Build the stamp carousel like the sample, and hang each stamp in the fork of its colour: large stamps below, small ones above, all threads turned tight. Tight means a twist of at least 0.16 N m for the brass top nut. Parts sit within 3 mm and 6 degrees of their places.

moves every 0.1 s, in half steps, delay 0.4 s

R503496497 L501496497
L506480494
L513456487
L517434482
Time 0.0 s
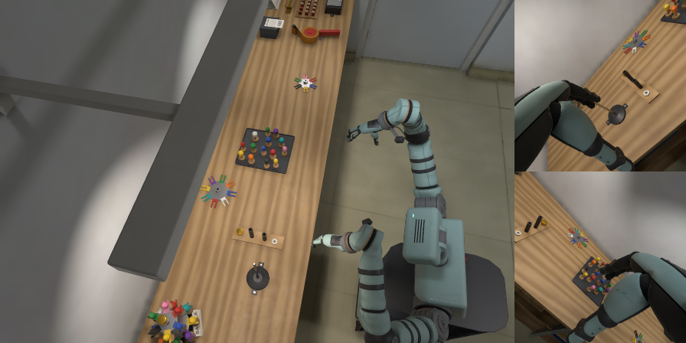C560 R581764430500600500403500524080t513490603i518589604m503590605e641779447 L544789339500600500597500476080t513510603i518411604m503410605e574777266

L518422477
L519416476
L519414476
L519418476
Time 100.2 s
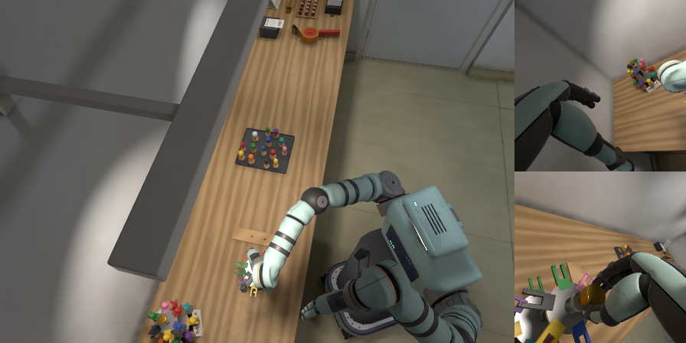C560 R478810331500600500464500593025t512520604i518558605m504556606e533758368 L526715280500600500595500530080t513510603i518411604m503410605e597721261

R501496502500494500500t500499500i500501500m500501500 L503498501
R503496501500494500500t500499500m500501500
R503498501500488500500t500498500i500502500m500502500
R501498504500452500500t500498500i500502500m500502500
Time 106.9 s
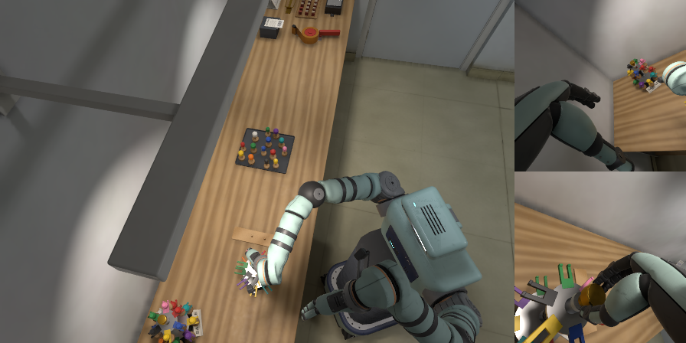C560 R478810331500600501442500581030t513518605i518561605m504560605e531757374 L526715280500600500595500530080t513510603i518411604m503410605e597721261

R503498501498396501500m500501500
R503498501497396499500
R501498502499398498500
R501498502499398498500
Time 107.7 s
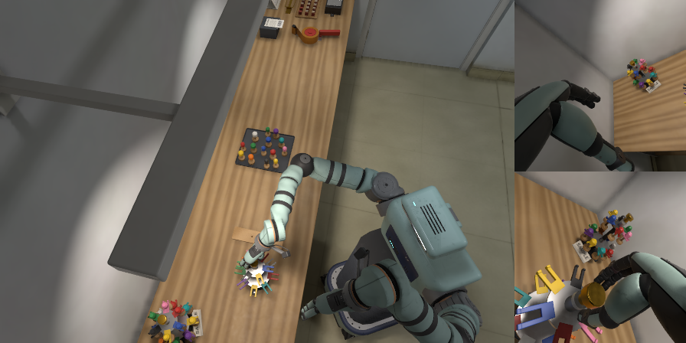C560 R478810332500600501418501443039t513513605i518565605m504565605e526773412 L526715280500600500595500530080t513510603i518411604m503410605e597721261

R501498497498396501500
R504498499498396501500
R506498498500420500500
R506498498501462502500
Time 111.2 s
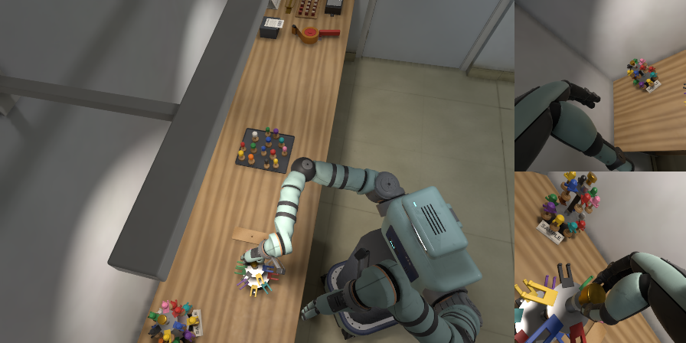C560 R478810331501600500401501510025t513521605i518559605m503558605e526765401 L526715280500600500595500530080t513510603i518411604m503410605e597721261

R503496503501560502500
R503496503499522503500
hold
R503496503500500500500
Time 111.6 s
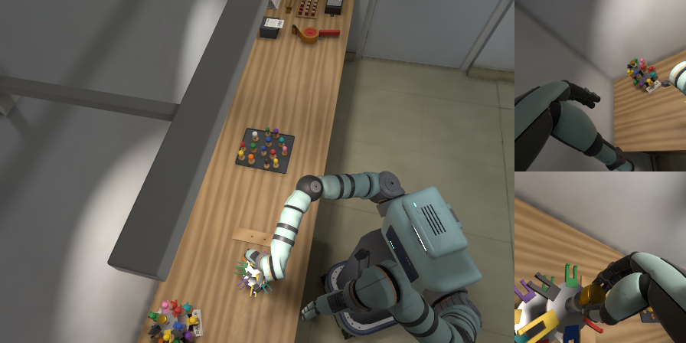C560 R478810331501600500447500585025t513520605i518558605m503557604e531758372 L526715280500600500595500530080t513510603i518411604m503410605e597721261

hold
hold
hold
hold
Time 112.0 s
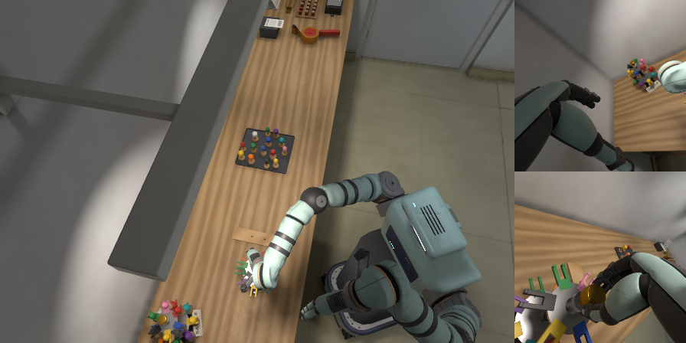C560 R478810331500600500464500593025t513520605i518558605m503557604e532758369 L526715280500600500595500530080t513510603i518411604m503410605e597721261

R504496505
hold
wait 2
R504496505500498500500t500511498i499493499m501499500
R502496506500494500500t500504500i500498500m500499500
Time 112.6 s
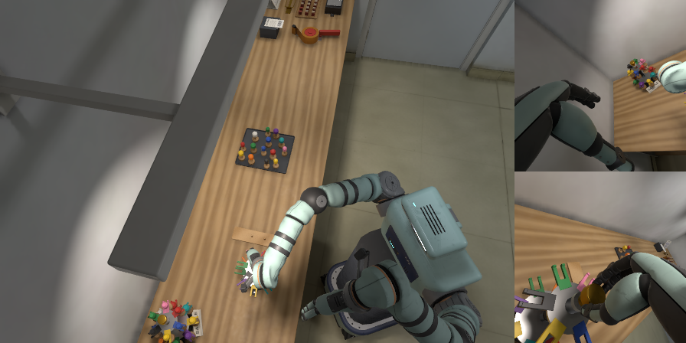C560 R478810331500600500463500593025t513520605i518558605m503557604e532758369 L526715280500600500595500530080t513510603i518411604m503410605e597721261

R501496504500494500500t500499500i500501500m500501500
R503498503500488500500i500502500m500501500
R503500503500452500500t500499500i500502500m500502500
R501498504500412500500t500498500i500503500m500503500
R501496504497396499500t500494499i500505500m500506500
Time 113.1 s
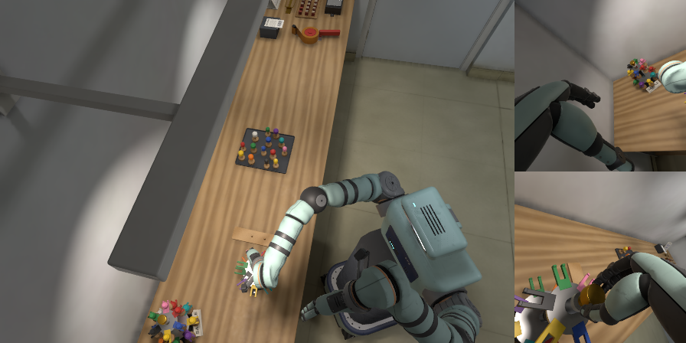C560 R478810331500600500461500592026t513519605i518558605m503557605e532758370 L526715280500600500595500530080t513510603i518411604m503410605e597721261

R503496503497392499500t500495499
R503496501498392501500t500497500
R503496501498392501500e494544593
R503496501500392500500t500501500m500501500
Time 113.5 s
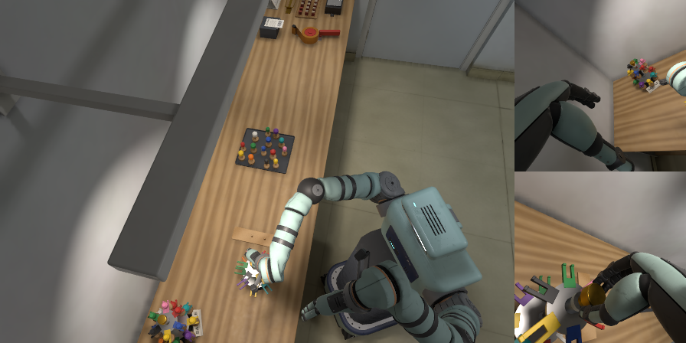C560 R478810331500600501431500573030t513517605i518561605m503559605e529757380 L526715280500600500595500530080t513510603i518411604m503410605e597721261

R502496499500392500500
R502498499497392499500
R501498502497392499500
R501498502498392501500
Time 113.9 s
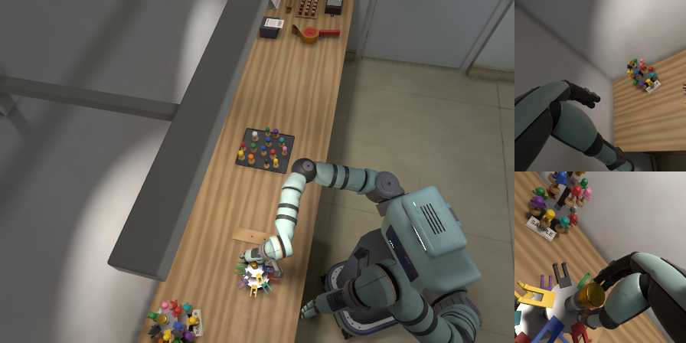C560 R478810332501600500400501500039t513512605i518565605m503564605e526765403 L526715280500600500595500530080t513510603i518411604m503410605e597721261

R502496499497392499500
R502496499499392498500
R501498497498392501500
R503498497498392501500
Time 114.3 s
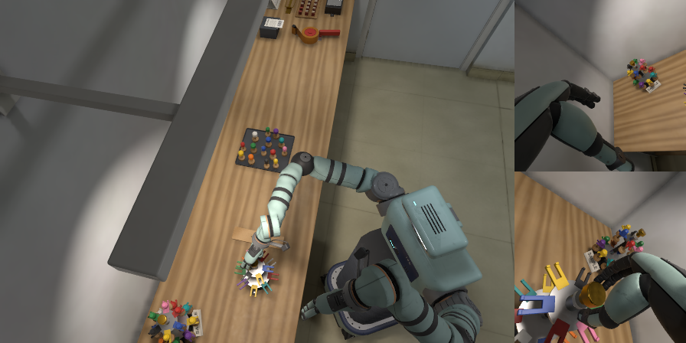C560 R478810332500600501432501427039t513514605i518565605m503565605e526775414 L526715280500600500595500530080t513510603i518411604m503410605e597721261

R506496498500400500500
R506496498501438502500
R506496498501478502500
hold
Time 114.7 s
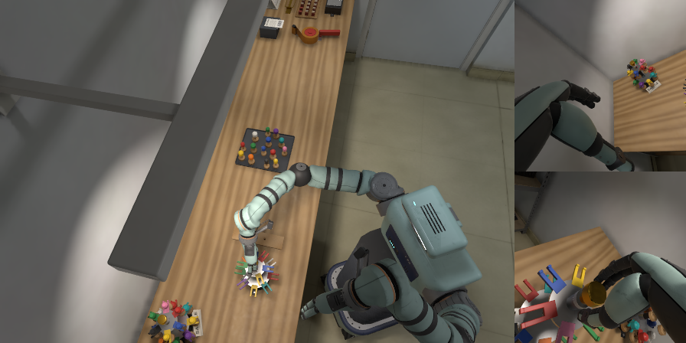C560 R478810332501600500507500400039t513514605i518565605m503565605e524783405 L526715280500600500595500530080t513510603i518411604m503410605e597721261

hold
Rt499503500i500497500m500498501
Rt499505500i500495500m500496501
Ri500495500m500495500
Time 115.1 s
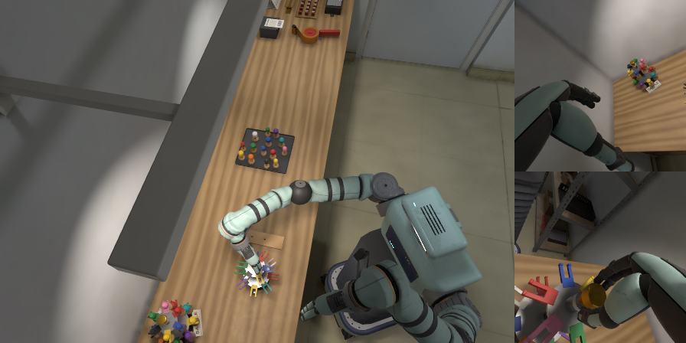C560 R478810331500600499553499415039t513514605i518565605m503565605e523781388 L526715280500600500595500530080t513510603i518411604m503410605e597721261

Rt500505500i500495500m500494500
Rt500504500i500499500m500494500
Rt500504500m500495500
Rt500502499i500496499m500499499
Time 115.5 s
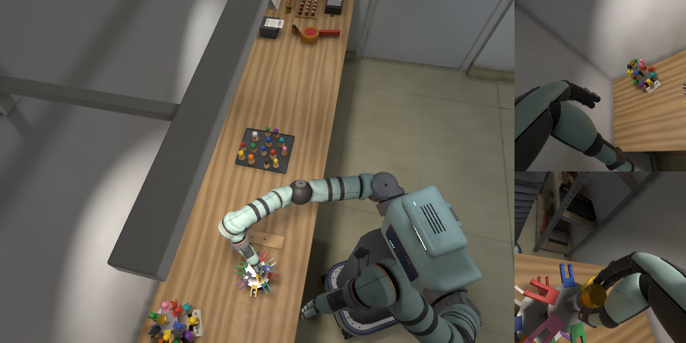C560 R478810332500600500553499415034t513516605i518562605m503563606e523781388 L526715280500600500595500530080t513510603i518411604m503410605e597721261

Rt501507498i500493498m500498498
R505498503500508500500t501509498i499492498m500496498e499514503
R503498503502546499500e497536547
R501498504502586499500
R501496504501602502500t501509498i500493499
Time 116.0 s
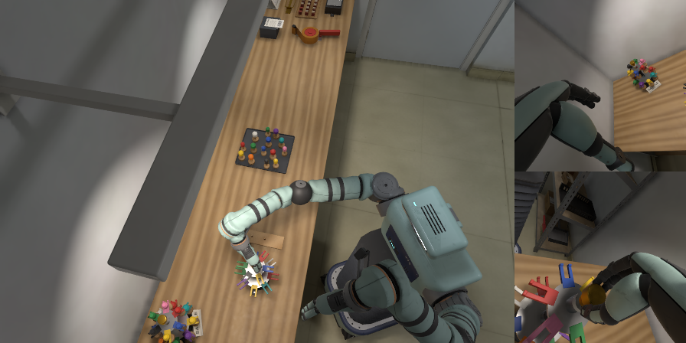C560 R478810331500600500553500415027t513520604i518560605m503559606e523781388 L526715280500600500595500530080t513510603i518411604m503410605e597721261

R501498504499606503500t501510498i500492499
R501498504498608501500t501511497i500490498m501495499
R503498501498608501500t501511497
R503498501500606500500
